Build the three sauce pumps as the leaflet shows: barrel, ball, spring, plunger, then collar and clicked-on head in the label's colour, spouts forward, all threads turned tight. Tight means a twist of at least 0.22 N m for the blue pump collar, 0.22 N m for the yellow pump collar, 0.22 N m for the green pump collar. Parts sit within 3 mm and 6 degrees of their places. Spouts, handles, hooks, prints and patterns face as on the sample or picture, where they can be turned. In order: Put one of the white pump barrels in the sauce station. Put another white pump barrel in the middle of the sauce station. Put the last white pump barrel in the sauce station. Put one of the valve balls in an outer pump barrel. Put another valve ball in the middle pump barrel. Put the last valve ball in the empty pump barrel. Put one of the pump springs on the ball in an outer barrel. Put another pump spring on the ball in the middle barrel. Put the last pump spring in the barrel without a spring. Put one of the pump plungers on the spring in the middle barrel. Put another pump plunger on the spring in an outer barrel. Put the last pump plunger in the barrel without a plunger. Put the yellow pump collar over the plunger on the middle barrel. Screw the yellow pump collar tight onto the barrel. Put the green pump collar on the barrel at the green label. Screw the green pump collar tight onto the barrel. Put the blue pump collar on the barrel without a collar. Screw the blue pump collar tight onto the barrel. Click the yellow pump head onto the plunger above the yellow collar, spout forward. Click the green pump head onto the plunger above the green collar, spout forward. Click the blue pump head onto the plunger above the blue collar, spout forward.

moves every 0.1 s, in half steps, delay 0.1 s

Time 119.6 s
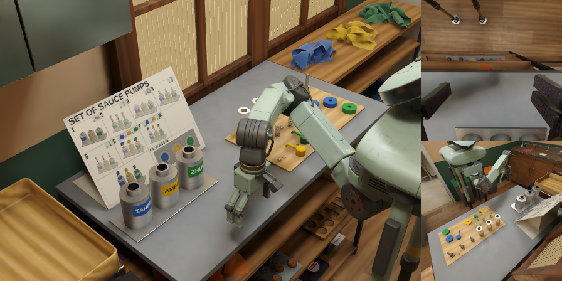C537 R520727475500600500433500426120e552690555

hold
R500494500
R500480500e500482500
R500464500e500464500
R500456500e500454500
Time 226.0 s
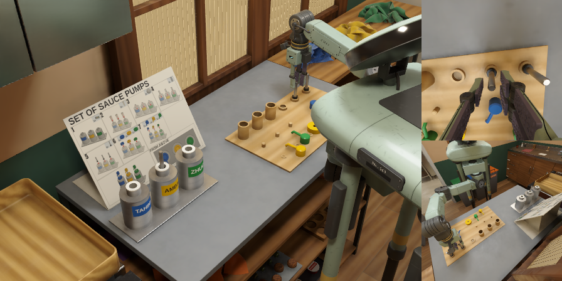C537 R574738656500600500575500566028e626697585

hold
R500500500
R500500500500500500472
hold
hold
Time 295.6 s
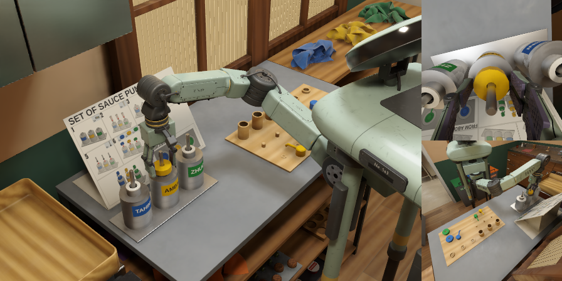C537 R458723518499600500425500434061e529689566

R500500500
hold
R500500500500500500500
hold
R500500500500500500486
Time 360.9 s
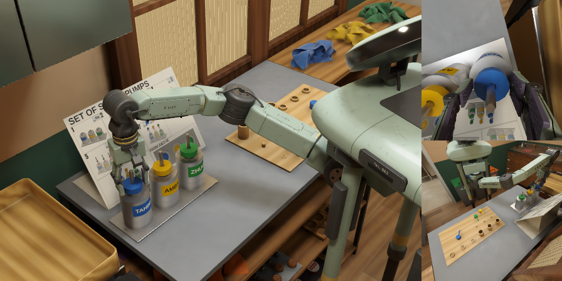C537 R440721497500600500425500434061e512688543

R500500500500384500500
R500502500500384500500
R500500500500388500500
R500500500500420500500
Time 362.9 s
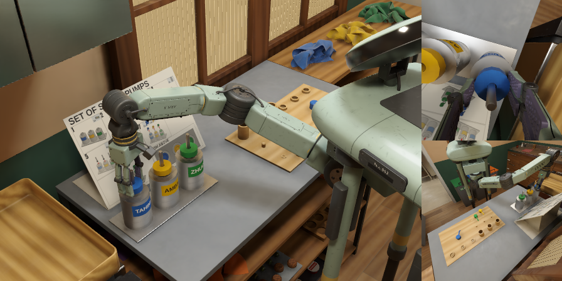C537 R440721497500600500438500422053e513688543

R498502500500618500500
R498502500500616500500
R498502500500618500500
R498502500500616500500
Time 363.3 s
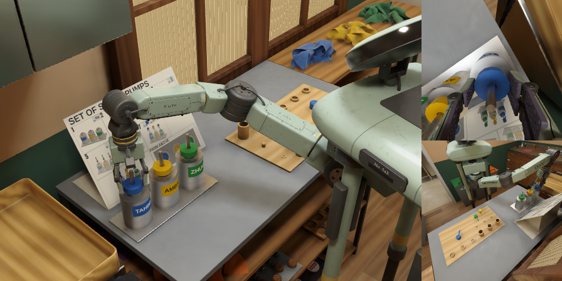C537 R440721497500600500400500495053e514685543

R498502500500618500500
R498502500500620500500
R500502500500620500500
R500502500500618500500
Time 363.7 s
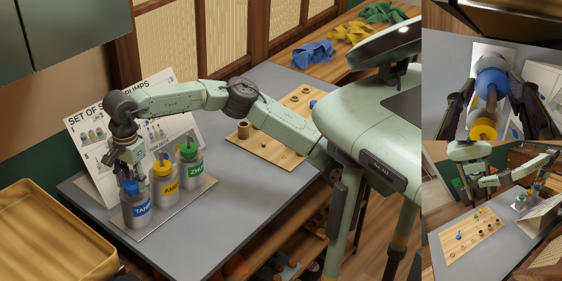C537 R440722497500600500430500571053e515682543

R500502500500618500500
R500502500500616500500
R500502500500620500500
R500502500500618500500
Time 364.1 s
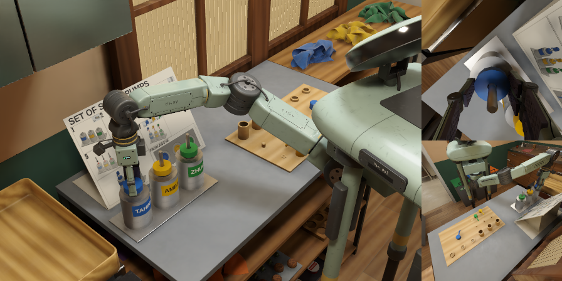C537 R440722497500600500507500600053e516679542

R500502500500618500500
R500502500500618498500e498504500
R500502500500616498500
R500502500500616500500e500502500
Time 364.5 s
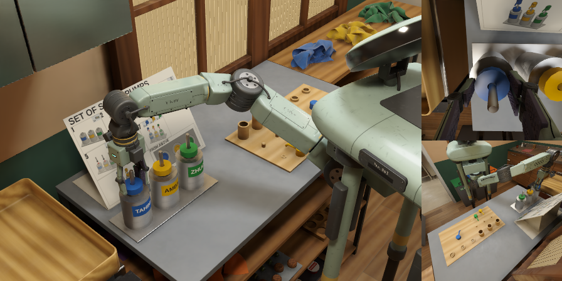C537 R440722497500600500580500560053e517678542

R500502500500618500500e496506500
R500502500500618500500
R500502500500618500500
R500502500500600500500
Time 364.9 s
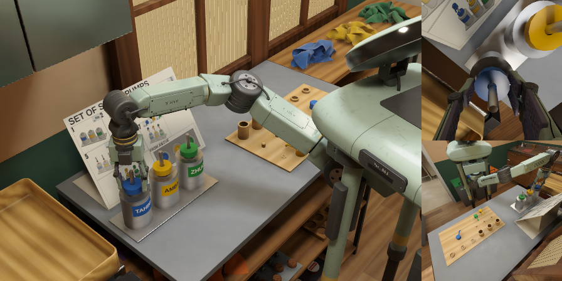C537 R440722497500600500598500480053e517677541

R500500500500558500500
hold
hold
R500500498500500500510
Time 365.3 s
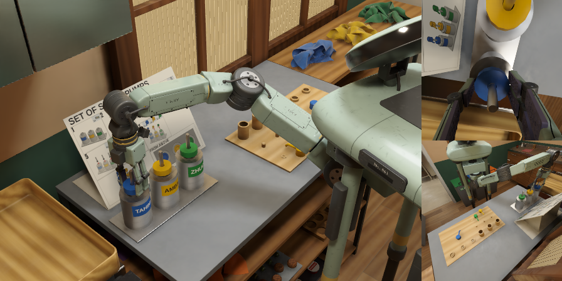C537 R440722497500600500585500447053e518675541

R500500498500500500508
hold
hold
R500500502500496500500
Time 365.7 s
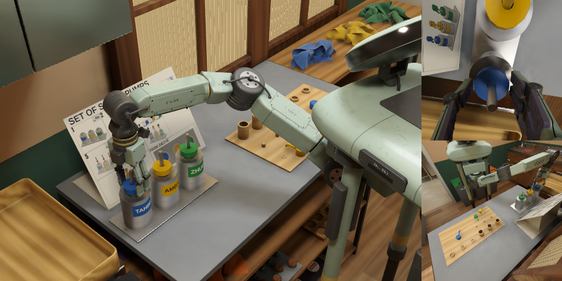C537 R440722497500600500585500447063e518675541

R500500502500462500500
R500500500500418500500
R500502500500392500500
R500500500500384500500
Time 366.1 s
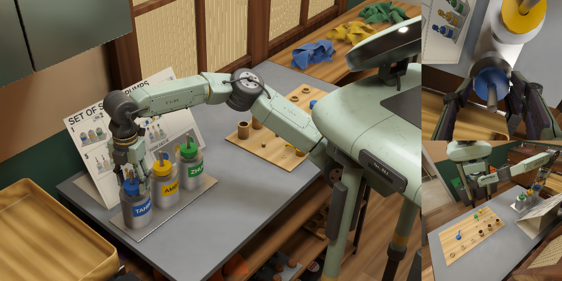C537 R440722497500600500598500482061e517678542

R500500500500382500500
R500500500500384500500
R500502500500382500500
R500500500500382500500
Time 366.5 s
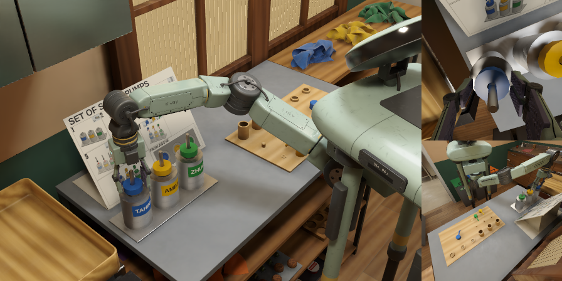C537 R440722497500600500579500562061e515681543

R500500500500382500500
R500500500500382500500
R500500500500382500500
R500500498500384500500
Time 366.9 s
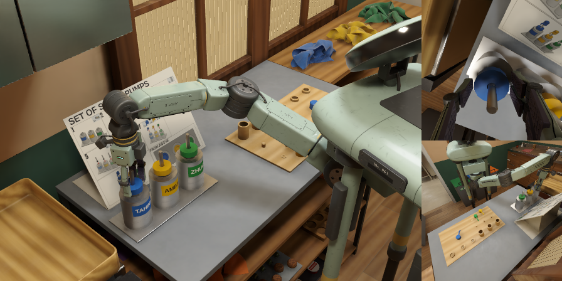C537 R440722497500600500505500600061e514685543

R500500500500384500500
R500500500500382500500
R500500500500384500500
R500502500500384500500
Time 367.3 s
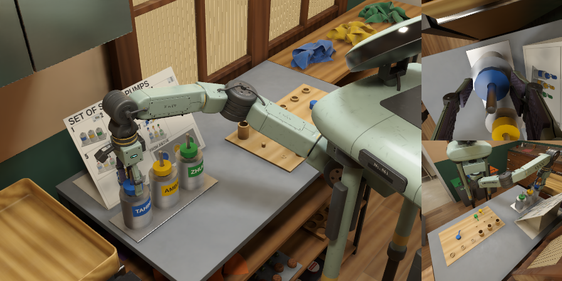C537 R440722497500600500429500570061e513687543

R500500500500384500500
R500500500500384500500
R500500500500384500500
R500500500500384500500e504498502
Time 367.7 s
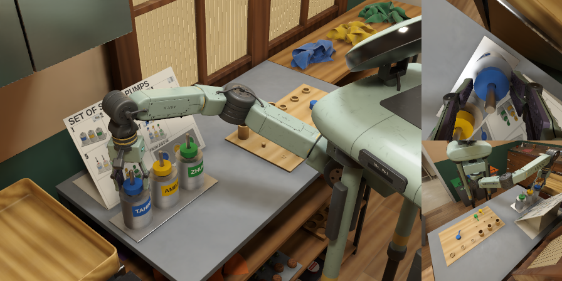C537 R440722497500600500400500493061e512689543

R500500500500384500500
R500500500500382500500
R500500500500382500500
R500500502500382500500
